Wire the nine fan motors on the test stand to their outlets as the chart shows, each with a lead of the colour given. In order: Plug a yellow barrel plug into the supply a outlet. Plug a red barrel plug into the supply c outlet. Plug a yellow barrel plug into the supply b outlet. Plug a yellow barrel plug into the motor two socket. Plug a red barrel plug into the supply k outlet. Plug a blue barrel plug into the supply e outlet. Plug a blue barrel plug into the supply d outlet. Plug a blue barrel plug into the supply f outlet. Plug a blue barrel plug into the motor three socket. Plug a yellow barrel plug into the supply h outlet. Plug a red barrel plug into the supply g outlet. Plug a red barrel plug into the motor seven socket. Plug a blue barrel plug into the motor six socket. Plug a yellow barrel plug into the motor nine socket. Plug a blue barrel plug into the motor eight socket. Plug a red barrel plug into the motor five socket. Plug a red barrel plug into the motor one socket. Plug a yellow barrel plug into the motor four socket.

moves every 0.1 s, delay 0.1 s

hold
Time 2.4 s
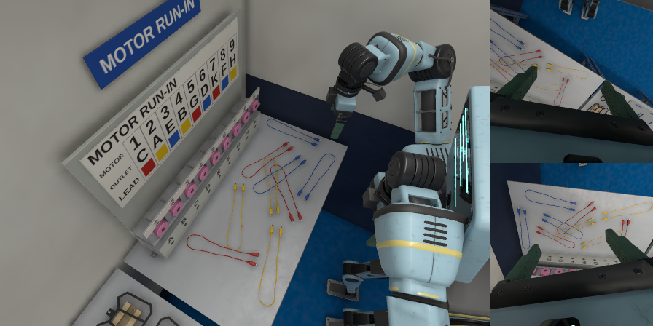C556 R571657395500600500482500402110e639624422 L576657314499600500482500402110e566624240

Le496504502
Le491510505
Le488514507
hold
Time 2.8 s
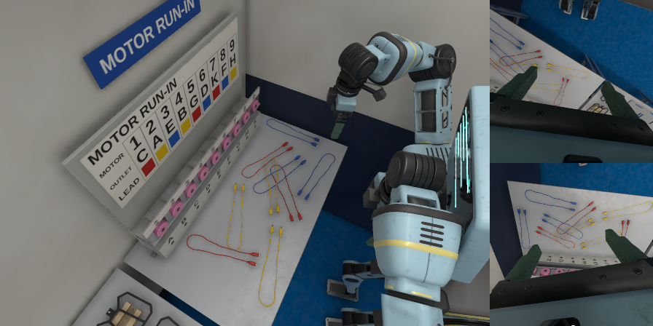C556 R571657395501600500482500402110e639624422 L577657314499600501482500402110e564626241

hold
hold
B501500499
B509499493
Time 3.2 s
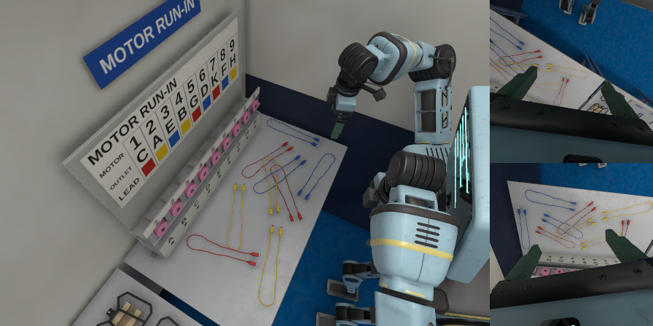C556 R571657395500600500482500402110e639624422 L577657314499600501482500402110e562628242

B522498483
B536497471
B547495462
B555494456
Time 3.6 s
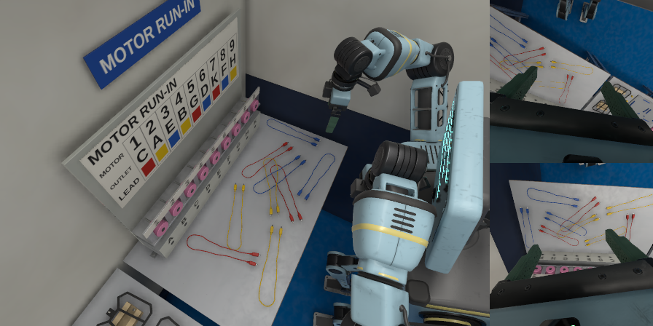C556 R567657402500600500476500403110e637624425 L568657321499600501476500403110e552628248

B560493452
B562492450
B561492451
B557493454
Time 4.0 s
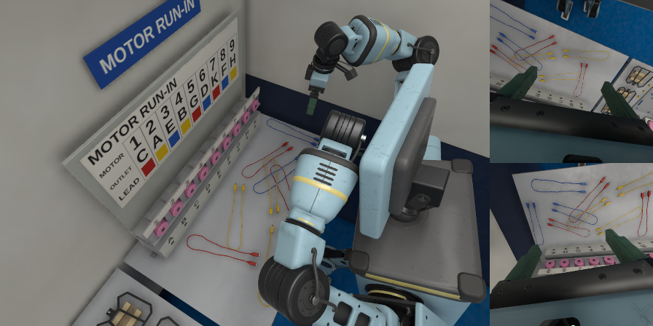C556 R557657422500600500462500407110e631624433 L547657341499600501462500407110e522628271

B549495460
B539496468
B526497478
B512499490
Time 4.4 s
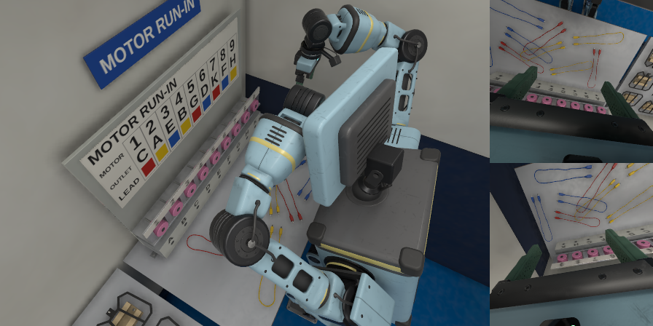C556 R552657438501600499452500412110e626624442 L532657359500600500452500412110e498628293

hold
hold
hold
hold
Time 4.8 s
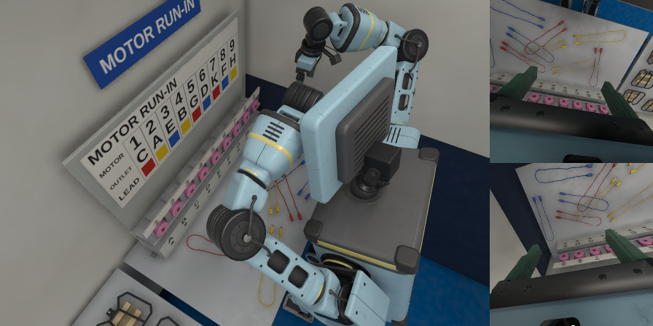C556 R553657438500600500451500413110e626624443 L533657360499600501451500413110e495628297

hold
hold
hold
L500502500500500500479
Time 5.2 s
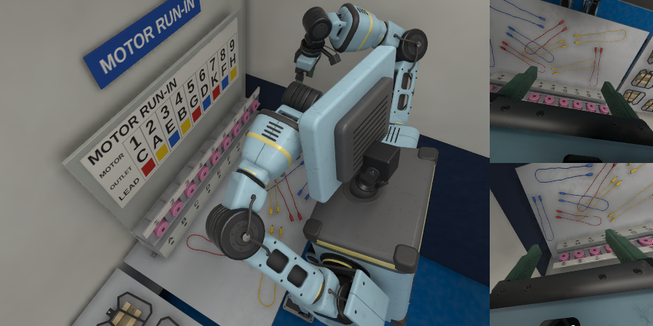C556 R552657439500600499451500413110e626624443 L532657360500600501452500413110e495628297

L498506502500501500460
L494511505501503502466
L492516507502506503460
L490523510503508504500
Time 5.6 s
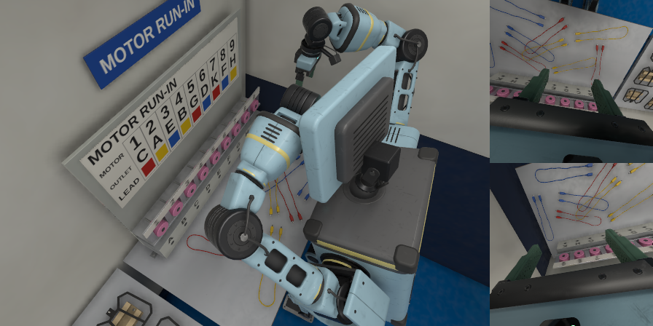C556 R552657439500600499451500413110e626624443 L530660361498600502449500414066e494629297

L487529512503510505471
L483536515504511506500e488518503
L480543519505512506500e486521502
L477550521506514506500e484527503
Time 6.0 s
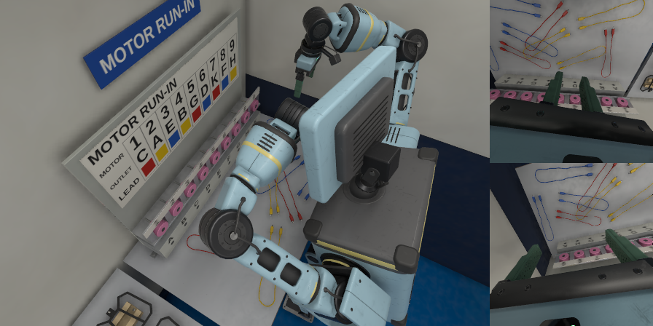C556 R553657439500600499451500413110e626624443 L524674367491599508436500423030e490636299

L475554523506515506500e483531503
L475557524506514506500e484534504
L476557524507514505500e485533501
Re500498499 L478558523507514505500e486536501
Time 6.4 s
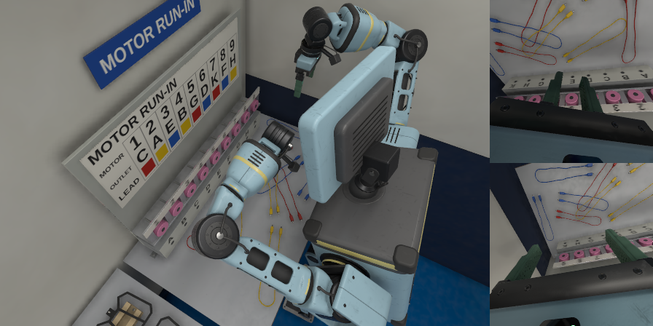C556 R552657439500600499451500413110e626624443 L514698377485597519421500438030e483649300

L480558522508514505500e488536500
L485562519508513504500
L489562517508514504500
L492563516508514504500
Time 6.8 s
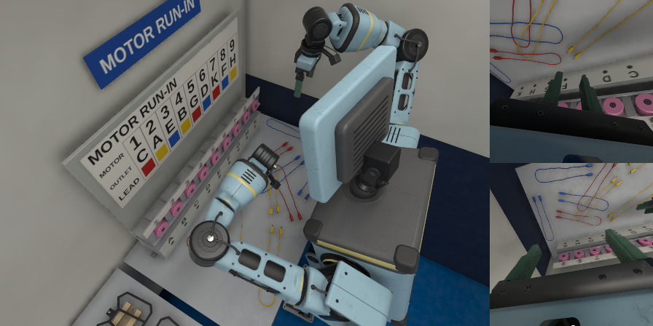C556 R552657439500600499451500413110e626623442 L507723386484593532410500456030e478664301

L492563516508514503500
L488562517508513503500
L482559519508512502500
L473551522506508501500
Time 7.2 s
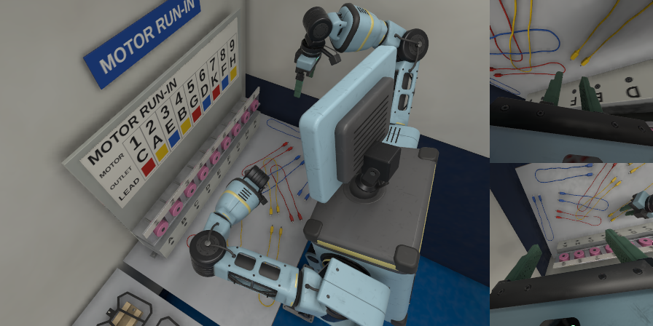C556 R553657439500600499451500413110e626623442 L503750393488589545403499476030e476683300

L466543524503504501500
L469532521
L476523515501500500500
L486511508
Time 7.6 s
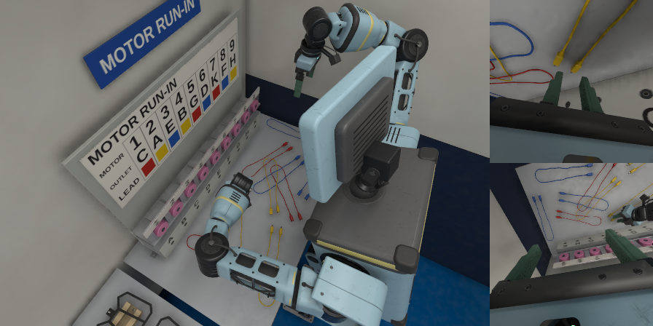C556 R552657439500600499451500413110e626623442 L491767402490587549402499482030e478695303

hold
L499499500
hold
hold
L501502498500498500500
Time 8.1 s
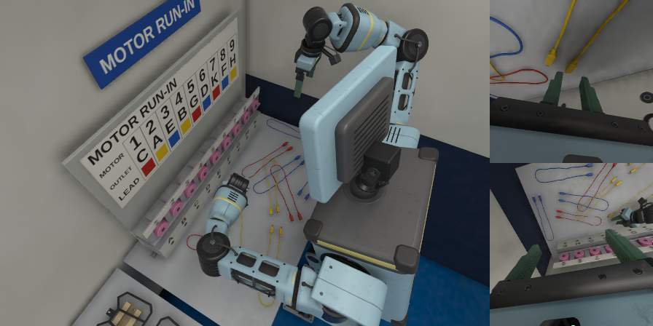C556 R553657439500600499451500413110e626623442 L488769403490586549402500482030e478697304

L503505497500496500500
L503510497
L501513499
L500514500
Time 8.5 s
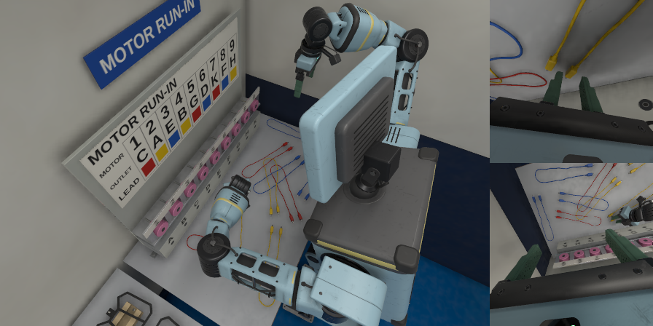C556 R553657439500600499451500413110e626623442 L489772402489586549402500478030e479698304

L500511500
L500506500
hold
hold
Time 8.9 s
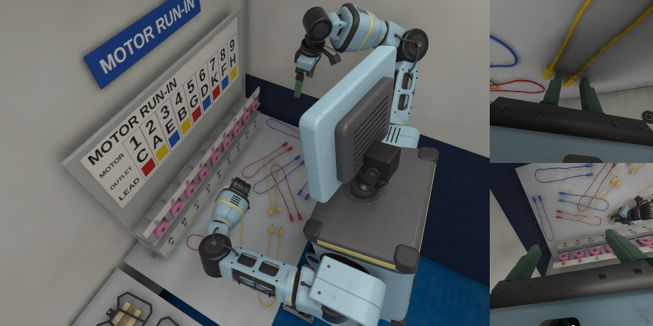C556 R552657439500600499451500413110e626623443 L489775402489586549402500478030e480701304

L500500500500500500470
hold
hold
hold
hold
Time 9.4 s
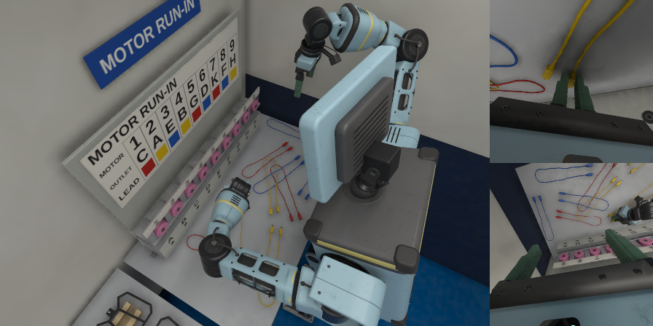C556 R552657439500600499451500413110e626623442 L489775402489586549402500478012e480701304

hold
L499493500
L501487498
L510486491500499500500e495489494
L520489480500497500500
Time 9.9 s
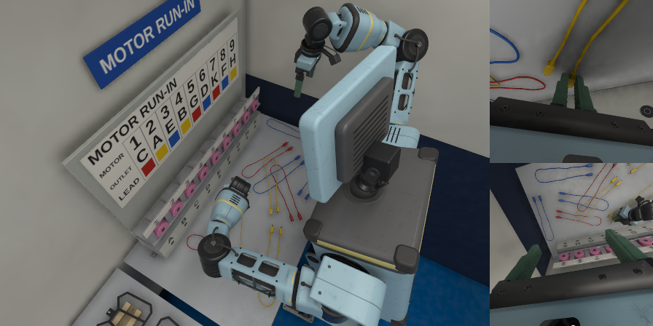C556 R552657439500600499451500413110e626623442 L489773402489586549402500478012e479699304

L520489464500492500500
L512490451500487500500
L492491446500483500500
L474494445499481500500
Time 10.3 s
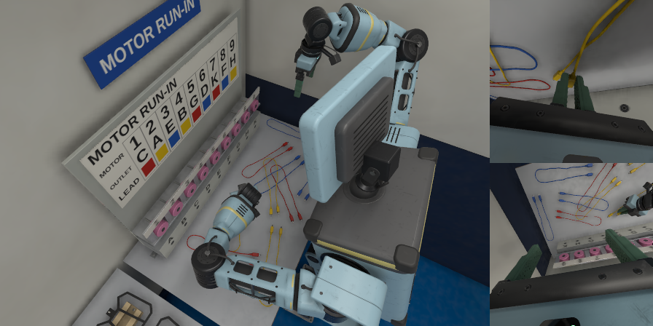C556 R553657439500600499451500413110e626623443 L496768388483586548405500468012e475697294

L463496446499481500500
L461498446500481500500
L460498447500482500500
L461499447499483500500
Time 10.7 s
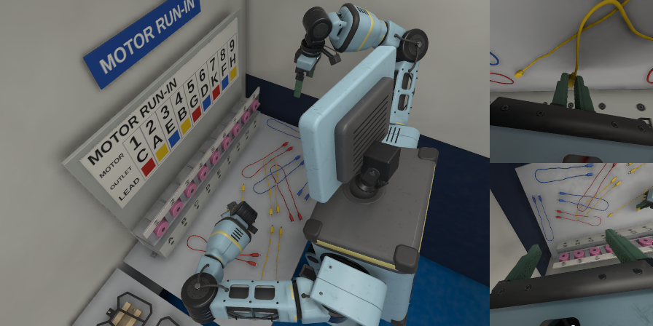C556 R552657439500600499451500413110e626623443 L483765365471586542418500443012e472696273

L461499447500483500500
L462500447500483500500e509492454
L461500448500483500500
L458499452500483500500
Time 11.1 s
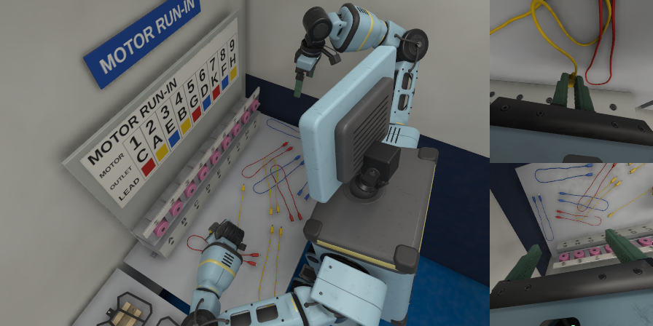C556 R552657439500600499451500413110e626623443 L466765342462586533435500424012e475693251

L452499469500487500500
L448499489500493500500
L454499503499497500500
L467499508
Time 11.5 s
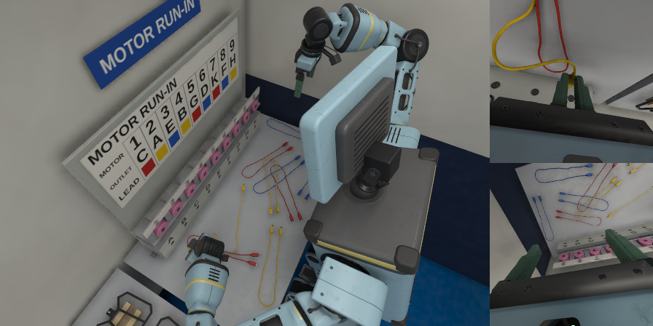C556 R553657439500600500451500413110e626623442 L446765328457586525450500413012e478691242

L483499506
hold
L500500500
hold
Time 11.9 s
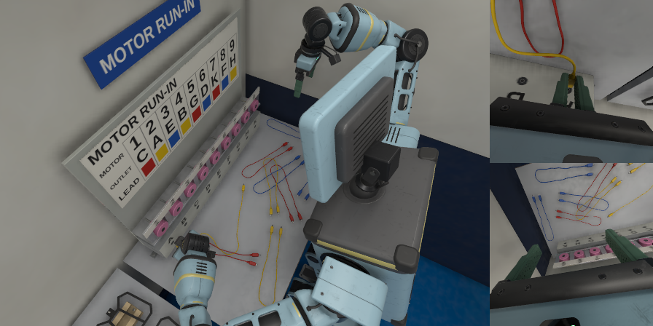C556 R552657439500600499451500413110e626623443 L437765330456587524451500413012e477691246

hold
hold
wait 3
L499501500
L497501501
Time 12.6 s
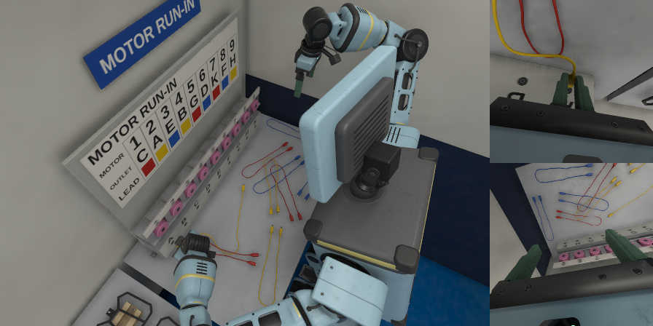C556 R552657439500600499451500413110e626623442 L437765330456586524451500413012e477691246

L496501502
L495500503e498496504
L495500503
L494499503
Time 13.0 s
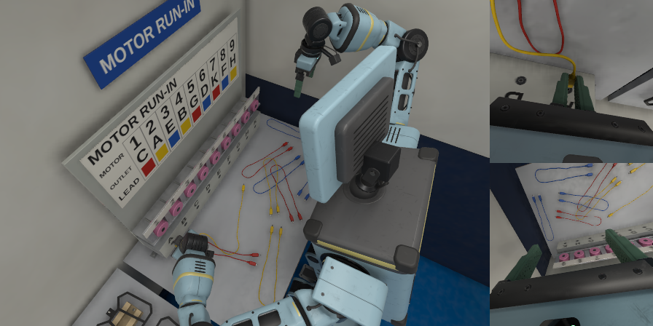C556 R552657439500600499451500413110e626623442 L435765331456586524451500413012e476691247

L495499503
L495500502
L493500503501500500500
L492500504
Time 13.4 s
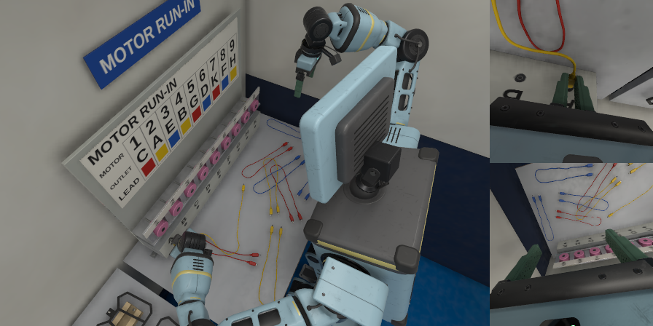C556 R553657439500600500451500413110e626623442 L434765332457587524451500413012e476690248

L491500504
L490500505
L489500505
L490500505
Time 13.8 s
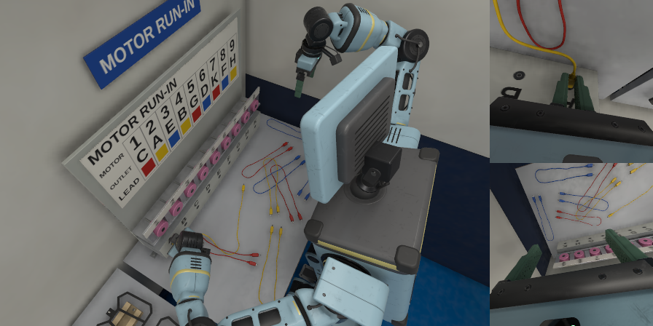C556 R553657439500600500451500413110e626623442 L432765333458587524451500413012e475690250

L499501500500500501500
hold
L499501501501500501500
hold
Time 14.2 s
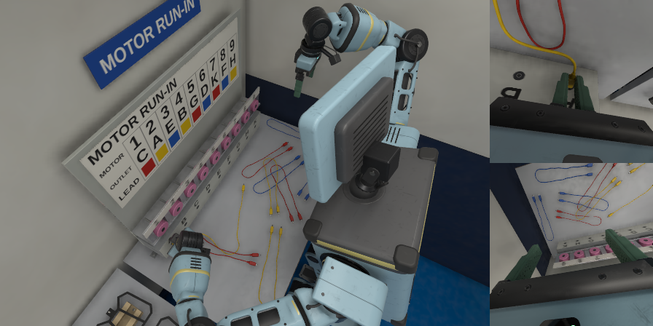C556 R552657439500600499451500413110e626623442 L432765333457587524451500413012e475690249

hold
hold
L500500500
L501500499
hold
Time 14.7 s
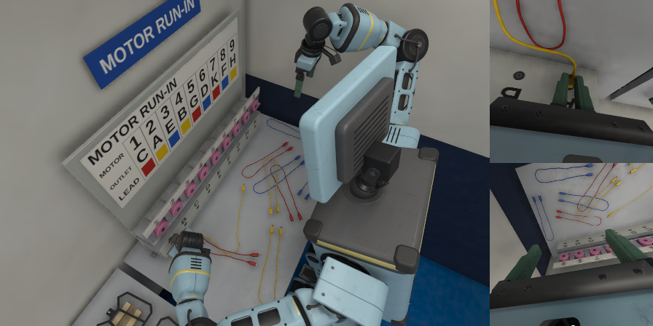C556 R553657439500600499451500413110e626623442 L432765333457587525451500413012e475690249

hold
L501500499500500500518
hold
hold
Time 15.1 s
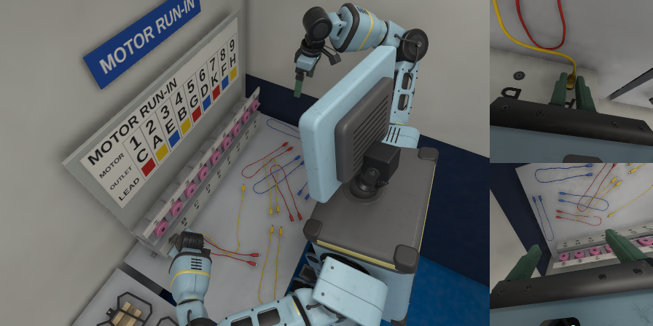C556 R552657439500600499451500413110e626623442 L433765333457587525450500413023e475690249

L500500500
L501499500
L505491498
L510484494500499500500
L521484489500496500500
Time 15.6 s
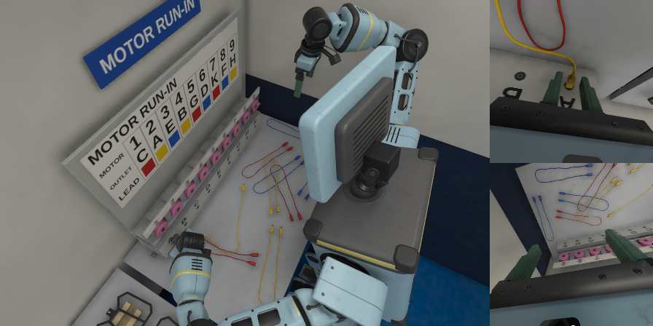C556 R552657439500600499451500413110e626623442 L433764332457587525451500413030e476690248

L533489484500491500500
L542492479500478501500
L547495476499464500500
L544496480499456500500
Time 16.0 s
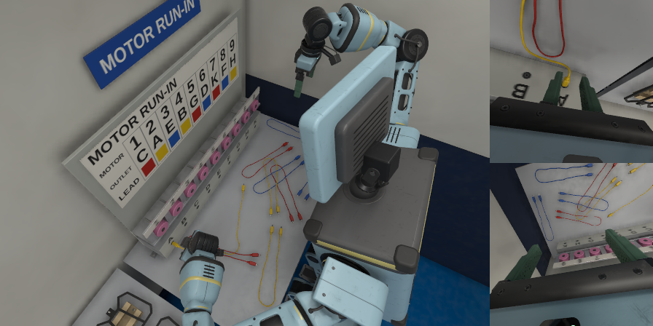C556 R552657439500600499451500413110e626623442 L446758325453586518466501406030e478689242

L537497486499453500500
L532498491499452500500
L529499494499452500500e492511539
L527500496499452500500e491494541
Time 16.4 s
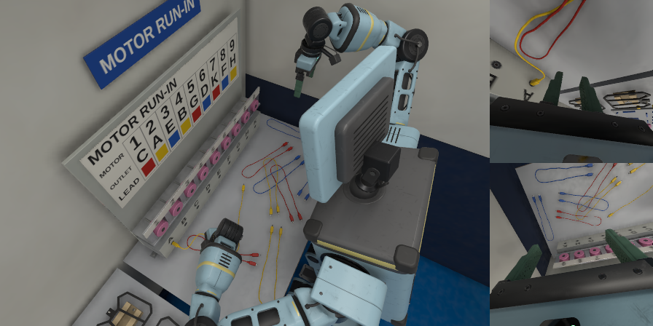C556 R553657439500600499451500413110e626623442 L463756319453587485531501405030e475693252

L526500499500452500500e491477540
L527500500499451500500e494471538
L528500501499451500500e497469532
L530501501500452500500e499482520
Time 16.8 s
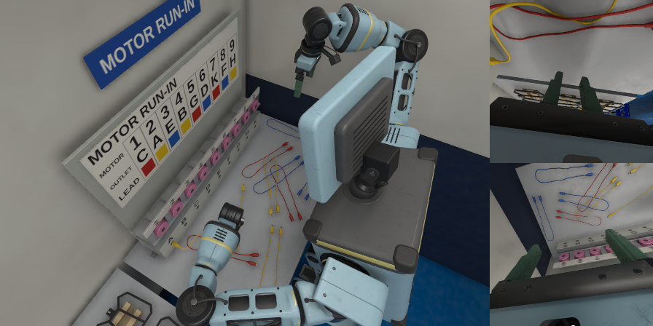C556 R553657439500600500451500413110e626623442 L474757318474587458586501449030e472687268

L532502501500452500500e500501505
L533503501500452500500e500510495
L534503502500452500500e500510488
L534505503500452500500
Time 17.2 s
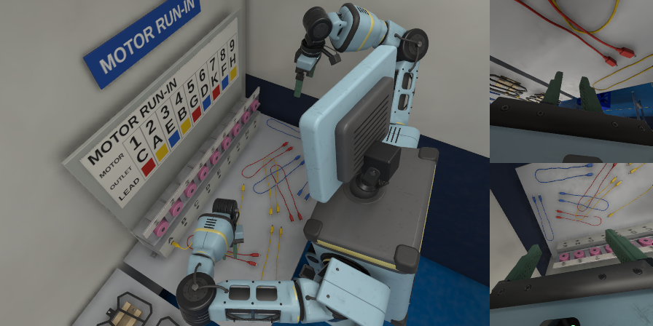C556 R552657439500600499451500413110e626623442 L488757318508587451598501517030e471684273

L531505505501452500500
L527506507501452500500
L523508510500452500500
L519510512500452500500
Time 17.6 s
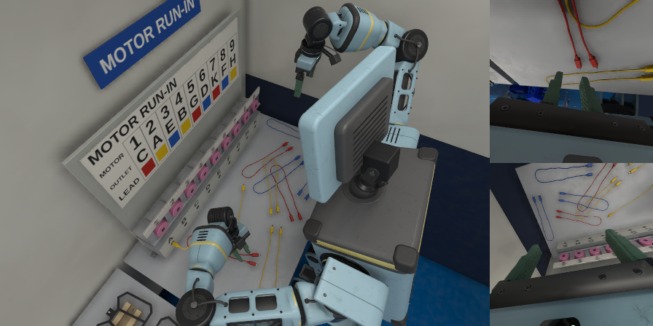C556 R553657439500600499451500413110e626624442 L501759320538587469563500578030e472689263

L515513513500455500500
L513518509500468500500
L512523505500483500500
L508517502
